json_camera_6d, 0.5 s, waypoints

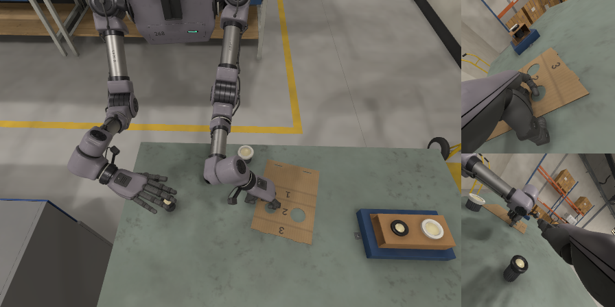R -242 136 839, 40 63 67, 85 3 -53, 28, tips 55 104 74, 30 140 101, 5 153 102, -20 145 98, -44 120 88. L 108 179 933, 1 55 83, -99 -11 9, 27, tips 15 -17 109, 24 -76 110, 5 -43 74, -11 -40 66, -27 -38 60. Base. Camera 1777, 0 -55 -83
{"right": {"position": [-0.242, 0.136, 0.839], "rotation": [0.348, -0.779, 0.521, 0.850, 0.027, -0.527], "gripper": 0.028, "thumb": [0.055, 0.104, 0.074], "index": [0.030, 0.140, 0.101], "middle": [0.005, 0.153, 0.102], "ring": [-0.020, 0.145, 0.098], "little": [-0.044, 0.120, 0.088]}, "left": {"position": [0.108, 0.179, 0.933], "rotation": [-0.138, 0.828, -0.544, -0.990, -0.109, 0.085], "gripper": 0.027, "thumb": [0.015, -0.017, 0.109], "index": [0.024, -0.076, 0.110], "middle": [0.005, -0.043, 0.074], "ring": [-0.011, -0.040, 0.066], "little": [-0.027, -0.038, 0.060]}, "base": [0.000, 0.000, 0.000]}

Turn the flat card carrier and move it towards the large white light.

{"right": {"position": [-0.242, 0.136, 0.840], "rotation": [0.348, -0.779, 0.521, 0.850, 0.027, -0.527], "gripper": 0.028, "thumb": [0.055, 0.104, 0.074], "index": [0.030, 0.142, 0.098], "middle": [0.005, 0.153, 0.102], "ring": [-0.020, 0.144, 0.097], "little": [-0.044, 0.122, 0.086]}, "left": {"position": [0.109, 0.183, 0.940], "rotation": [-0.138, 0.827, -0.545, -0.990, -0.109, 0.086], "gripper": 0.020, "thumb": [0.015, -0.024, 0.108], "index": [0.023, -0.070, 0.110], "middle": [0.005, -0.043, 0.073], "ring": [-0.011, -0.040, 0.065], "little": [-0.027, -0.037, 0.059]}, "base": [0.000, 0.000, 0.000]}
